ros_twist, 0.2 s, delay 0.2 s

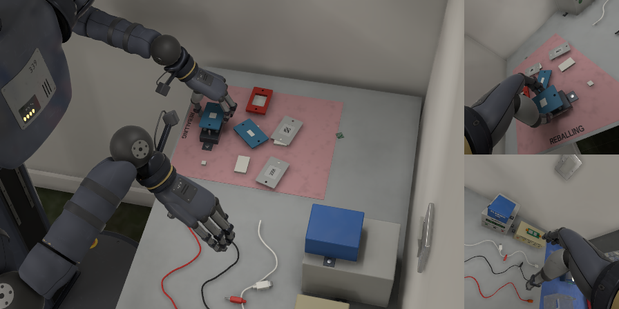R 523 -88 340, 0 0 -100, 100 0 0, 96, tips 15 -12 123, 21 106 124, 4 106 125, -13 107 122, -28 104 102. L 307 373 60, 1 0 -100, -98 -20 -1, 48, tips 15 -15 124, 24 -78 125, 6 -78 125, -10 -42 56, -22 -42 51. Base. Camera 950 -743 1539, -29 54 -79, 91 42 -4

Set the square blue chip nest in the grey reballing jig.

right_twist: {linear: {x: 0.000, y: 0.000, z: 0.000}, angular: {x: 0.00, y: 0.00, z: 0.00}}
right_gripper: {position: 0.096}
right_thumb: {thumb_x: 0.000, thumb_y: 0.000, thumb_z: 0.000}
right_index: {index_x: 0.000, index_y: 0.000, index_z: 0.000}
right_middle: {middle_x: 0.000, middle_y: 0.000, middle_z: 0.000}
right_ring: {ring_x: 0.000, ring_y: 0.000, ring_z: 0.000}
right_little: {little_x: 0.000, little_y: 0.000, little_z: 0.000}
left_twist: {linear: {x: 0.001, y: 0.000, z: -0.005}, angular: {x: 0.00, y: 0.00, z: 0.00}}
left_gripper: {position: 0.034}
left_thumb: {thumb_x: 0.000, thumb_y: 0.000, thumb_z: 0.000}
left_index: {index_x: 0.000, index_y: 0.000, index_z: 0.000}
left_middle: {middle_x: 0.000, middle_y: 0.000, middle_z: 0.000}
left_ring: {ring_x: 0.000, ring_y: 0.000, ring_z: 0.000}
left_little: {little_x: 0.000, little_y: 0.000, little_z: 0.000}
cmd_vel: {linear: {x: 0.000, y: 0.000}, angular: {z: 0.00}}
